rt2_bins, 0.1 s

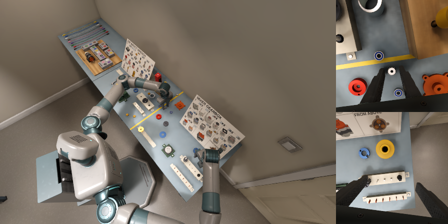R 602 -240 152, 0 0 -100, 0 -100 0, 128. L 609 334 20, 0 0 -100, 97 26 0, 38. Base. Camera 345 -317 1173, 20 45 -87, 91 -42 -1

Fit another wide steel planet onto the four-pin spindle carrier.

0 128 128 128 128 128 128 0 128 128 128 128 128 128 254 128 128 128
